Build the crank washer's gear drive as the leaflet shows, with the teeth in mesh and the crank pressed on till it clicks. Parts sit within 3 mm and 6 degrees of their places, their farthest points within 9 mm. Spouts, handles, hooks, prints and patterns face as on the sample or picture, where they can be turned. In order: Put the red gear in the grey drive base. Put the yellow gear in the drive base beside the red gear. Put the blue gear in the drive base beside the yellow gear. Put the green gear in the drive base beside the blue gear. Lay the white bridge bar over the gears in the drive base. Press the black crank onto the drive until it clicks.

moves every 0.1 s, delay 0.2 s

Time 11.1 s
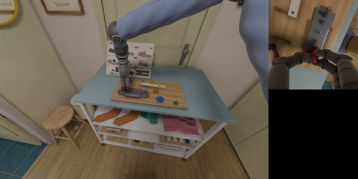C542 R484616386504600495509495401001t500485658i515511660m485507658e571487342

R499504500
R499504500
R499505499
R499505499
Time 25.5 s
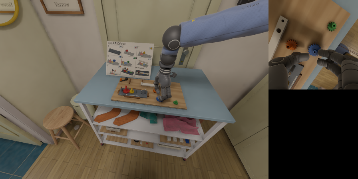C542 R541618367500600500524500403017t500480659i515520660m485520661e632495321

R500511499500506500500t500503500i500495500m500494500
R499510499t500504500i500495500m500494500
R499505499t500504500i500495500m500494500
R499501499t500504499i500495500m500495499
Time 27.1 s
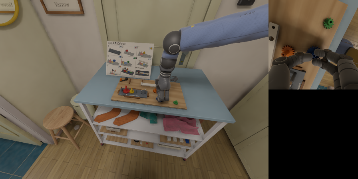C542 R542621367500600500511500401000t500486659i515511660m485506659e633497322

R469472512e474485509
R460478516500499499500
R455484518
R455489518501500500500
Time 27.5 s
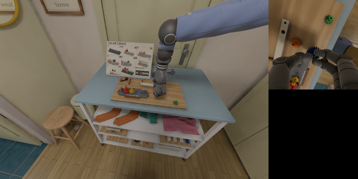C542 R531610371500600500512500401000t500486659i515511660m485506659e621490326

R454494518e460500519
R455500517501499500500e459502519
R462508514e466507518
R471512511
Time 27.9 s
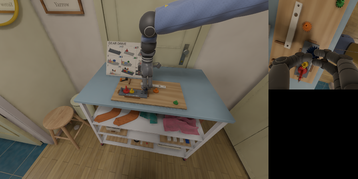C542 R512607379501600501512501401000t500486659i515511660m485506659e603488334

R484511506t500502499i500497498m500499500
R495506501
hold
R499500498
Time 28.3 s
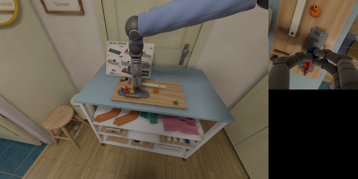C542 R502611384501600501513501401000t500486659i515511660m485506659e596491339

hold
Ri500496499
hold
hold
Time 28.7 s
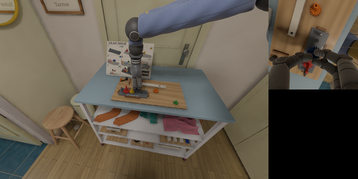C542 R502612383501600501513501401000t500487659i515511660m485506659e596492339

Rt500503499m500499500
R500501500499500499500
R500503500498501498500
R499504499498502497500
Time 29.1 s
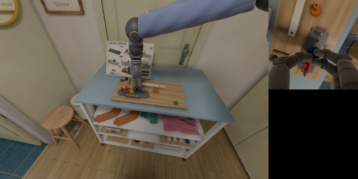C542 R502612383501600501513501401000t500487659i515510660m485505659e595492339

R499504499
R499505499i500496497
R500506499
R499499499
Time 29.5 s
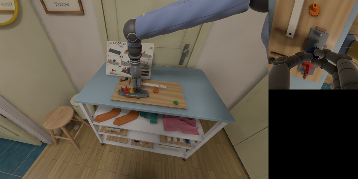C542 R502614384503600499511498401000t500487658i515510660m485505659e593493340

hold
hold
hold
hold
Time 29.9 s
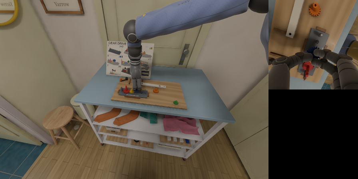C542 R502614384503600499511498401000t500487659i515510659m485505659e593493340

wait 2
R499497499
R499496499
R499496499499500499500
R499497499
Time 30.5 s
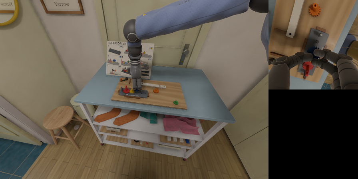C542 R502613384503600499511499401000t500487659i515510659m485505659e593492340

R498498499500500500500
R499498499
hold
hold
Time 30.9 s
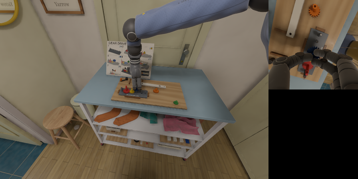C542 R502613383504600498511498401000t500487659i515510659m485505659e593492340

hold
R499500500501502500500
R499501499503504502500
R500502499504504502500
R500504499
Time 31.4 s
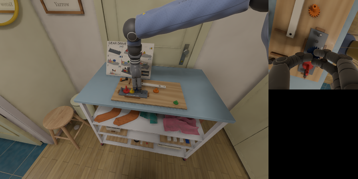C542 R502613384503600499509499400000t500487659i515510659m485505659e594493340

R499504499
R499505499
R499505499
R499505499
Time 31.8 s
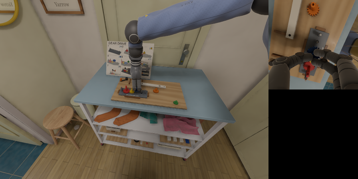C542 R502615384502600502507502400000t500487659i515510659m485505659e595494340

R499504499
R499504499
R499505499
R499505499
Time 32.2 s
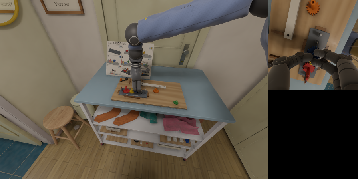C542 R502618384502600502507502400000t500487659i515510659m485505659e595496341

R499504499
hold
hold
Ri500496499
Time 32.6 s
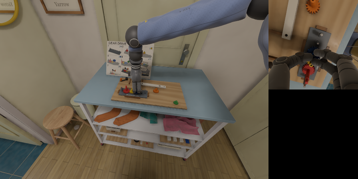C542 R502620383502600502507502400000t500487659i515510659m485505659e595497342

Rt500501499i500498499
R499498500t500499500i500500499
Rt500498500i500502500m500502500
R499497499t500497500i500503500m500504500
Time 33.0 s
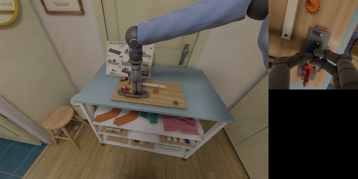C542 R502620384502600502507502400000t500487659i515510660m485505659e595497342

R499496499t500496500i500504500m500505500
R499494499t500492500i500508500m500513501
R499491499t500490500i500511500m500516501
R501488498
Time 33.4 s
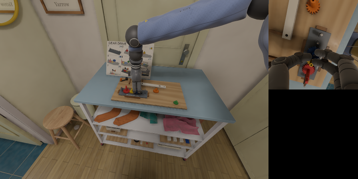C542 R502619384502600502507502400006t500483659i515514660m485509659e596496341

R513484494e514491491
R527483489e528490485
R538487486499501501500e538493481
R543493483m500501500
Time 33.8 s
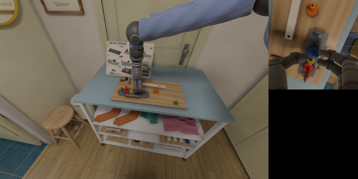C542 R507614382502600502507502400027t500474659i515524660m485523660e602492337

R545497482
R544499482
R544500483e540502477
R544502483e539503476
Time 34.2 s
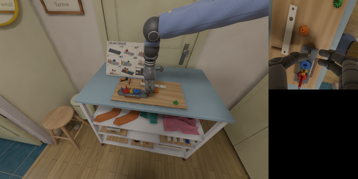C542 R526611375501600502506502400028t500474659i515524660m485524660e621492327

R544504482e539505475
R545505482499500500500e539508474
R544506483e538510473
R542508483e535511474
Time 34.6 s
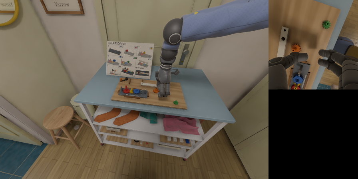C542 R546613367500600502506501400028t500474659i515524660m485524660e639493315

R535509486e530511478
R527510488499500500500e523511483
R516508493
R506505497
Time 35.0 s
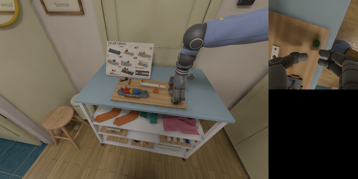C542 R563617361500600501506501400028t500474659i515524660m485524660e652498305

hold
hold
hold
hold
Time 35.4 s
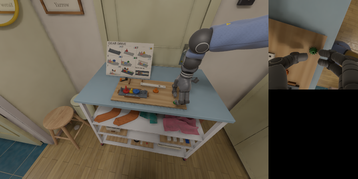C542 R566619360500600500506500400028t500474659i515524660m485524660e653499304

hold
R499501500500504499500t500506500i500495500m500495500
R498503500500508499500
R498508500500509500500i500495500m500495500
R499512500500508500500t500503500i500495500m500495500
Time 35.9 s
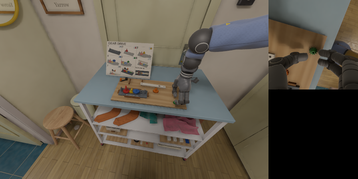C542 R566620360501600500502500400023t500477659i515522660m485522660e653499305

R500511500t500503500i500495500m500495500
R499506500500501500500t500503500i500495500m500495500
R498502499t500504500i500495500m500495500
Rt500504499i500495500m500495500
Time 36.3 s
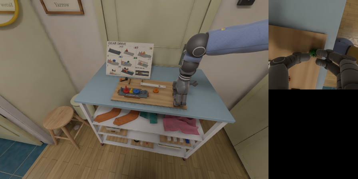C542 R566625360500600500493500400012t500481659i515516660m485516660e653503307

Rt500504499i500495500m500495500
Rt500501500i500499500m500495500
Rm500500499
Rt500501498i500498498m500500499
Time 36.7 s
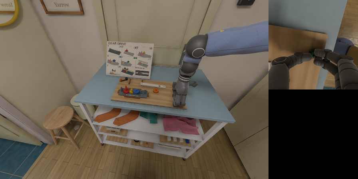C542 R566625360500600500493500400004t500485659i515511660m485510660e653503307

Rt500503498i500497498m500500499
hold
Ri500497499m500499500
hold
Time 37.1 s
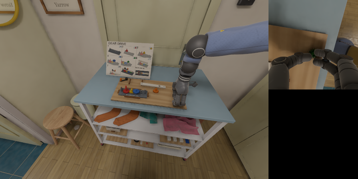C542 R566625360500600500493500400003t500485658i515512660m485510659e653503307

R499498499m500499500
R498492500i500496499
R495486501500501500500
R483479506500502499500e487487506
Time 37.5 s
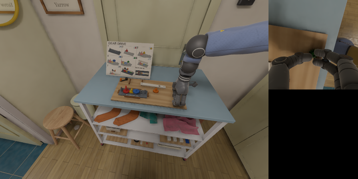C542 R566625360500600500493500400002t500486658i515511660m485509659e653502307

R470475511500502499500e475483515
R459475515499502499500e468484522
R455478517499503500500e465487524
R453480518500503500500e463489524
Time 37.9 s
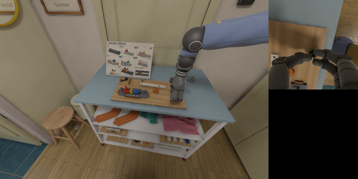C542 R557616364501600500490500400001t500486658i515511660m485508659e643495313

R453483517e462491524
R452486517500502500500e458490524
R451489518e451481519
R450494518500502500500e449483518
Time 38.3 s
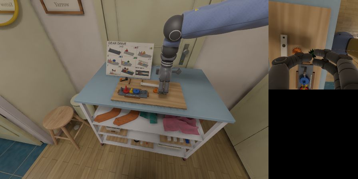C542 R537608372501600499487499401001t500486658i515511660m485508659e625489324

R452500518501503500500
R462510515501503500500
R473518510500502500500
R485516504
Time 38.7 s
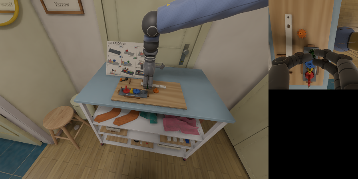C542 R517607380502600498483499402001t500486658i515511660m485508659e605486333

R494509500
R499502499501501500500
hold
hold
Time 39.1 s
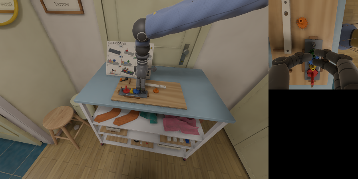C542 R511613382502600498481498402001t500486658i515511660m485508659e601490336

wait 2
R499499499
hold
R499499499
hold
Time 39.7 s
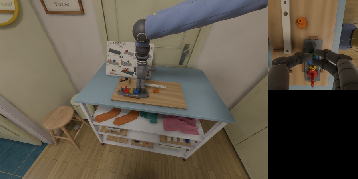C542 R512613382502600498481499402001t500486658i515511660m485508659e601490336

hold
R499500499497500500500t500502500i500496498m500499500
R499502499493502499500
R499504499492502498500
R498505499495501499500
R499505499498501499500
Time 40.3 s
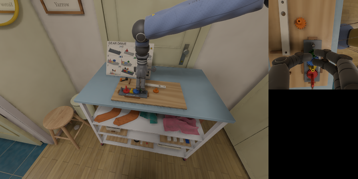C542 R512615382503599490479491403001t500486659i515511660m485508659e598491338

R500505499
R499505499499500500500e497503503
R499505499
R499504499499500499500
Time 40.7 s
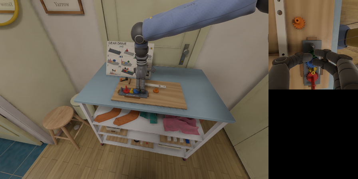C542 R512617381504599488478489403001t500486659i515511660m485507659e597493339

R499504499
R499504499500500500500
R499505499t500501500
hold
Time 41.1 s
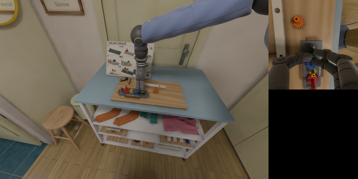C542 R512620381504599487478488403001t500486659i515511660m485507659e597494340

hold
hold
R499498499i500499499
Rt500499500i500501500
R499498499t500498500i500502500m500502500
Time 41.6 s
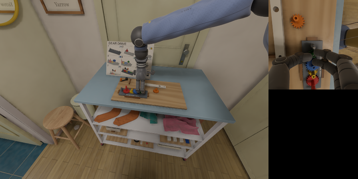C542 R512621382504599487478488403001t500486659i515510660m485507659e596495340

R499496499t500497500i500503500m500504500
R499495499t500496500i500504500m500505500
Rt500490500i500511500m500513501
R499498499i500511500m500513501
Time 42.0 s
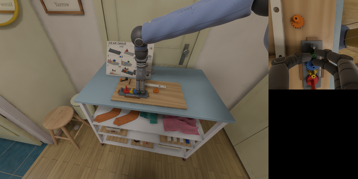C542 R512620381504599487478488403006t500483659i515513660m485510659e597494340

Rm500510501
hold
Rm500502500
hold
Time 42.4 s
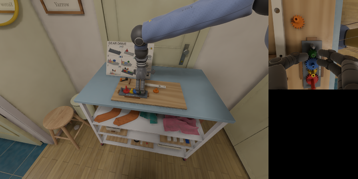C542 R512619381504599487478488403027t500474659i515524660m485523660e597494340

R499497499t500498500i500502500m500503500
R499493499
R502487503501500501500t500499500
R509481510503499502500
R518482518504499503500
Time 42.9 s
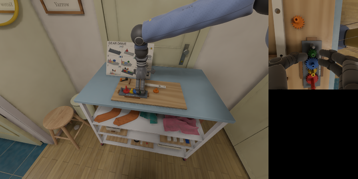C542 R512617381504599487478488403032t500472659i515526661m485526660e598493339

R525492526505499503500
R529502532505498503500e520505494
R528509533505498503500e518509497
R526513529505499503500e518513499
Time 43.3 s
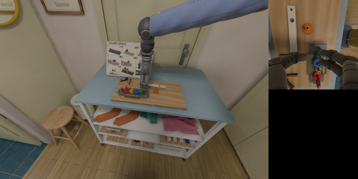C542 R521612391499600493480493402032t500472659i515527661m485527660e606492335

R520515522505499503500
R514514514504499502500
R506509506503499501500
R501504501
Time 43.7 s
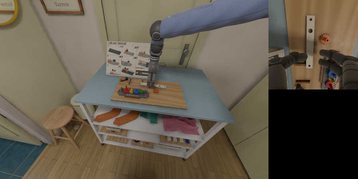C542 R531619403495600499483498402032t500472659i515527661m485527660e613497334

hold
hold
hold
hold
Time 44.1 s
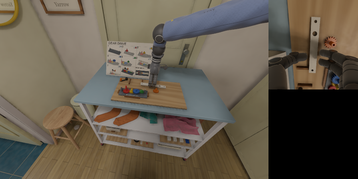C542 R532621404494600501483500401032t500472659i515527661m485527660e614498334

hold
R498506499500500501500
R497512498
R497512498
R498507499
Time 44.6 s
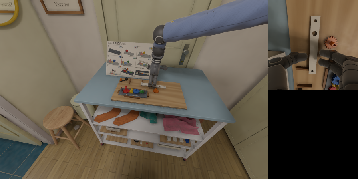C542 R532624404493600501483500401032t500472659i515527661m485527660e615500335

R499502499
R499500499
hold
hold
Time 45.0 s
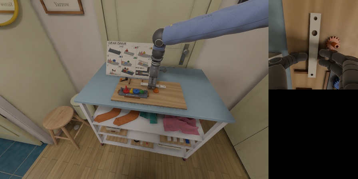C542 R532626404493600501483500401032t500472659i515527661m485527660e615501336

hold
Rt500506500i500494500m500495500
hold
Ri500494500m500495500
Rt500503500i500494500m500495500
Rt500498499i500499499m500495500
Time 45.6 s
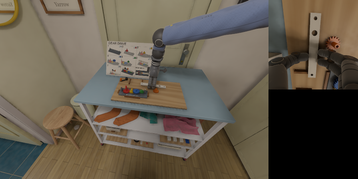C542 R532626404493600501483500401022t500477659i515521661m485522660e615501336

Rt500499499i500499499m500499500
Rt500502498i500497498m500499499
R499499499
Rt500504499i500497499m500498499
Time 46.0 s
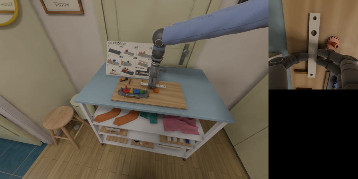C542 R532626404493600501483500401021t500476658i515520660m485520660e615501336

Ri500497499
hold
hold
Ri500496499
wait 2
R499498499
R499494499500498500500
R499490499500495500500
R498488499501490500500
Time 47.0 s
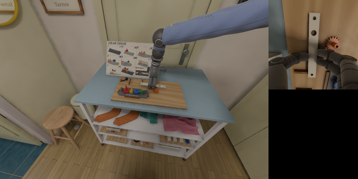C542 R532626404493600501484500401020t500477659i515519660m485520660e615501335

R497488499501484499500t500504498i500496498m500497499
R497489498500482499500t500505498e490488499
R496491498499481500500i500495498m500496499e490489499
R496490498500481500500t500506497
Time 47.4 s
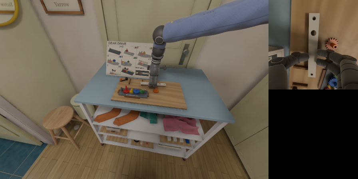C542 R531621404494600500502500400019t500477659i515518660m485519660e613496334

R496491497500481500500t500507497i500494498
R494491496500481500500t500508496m500496498
R493491496500482499500
R493492495500482499500
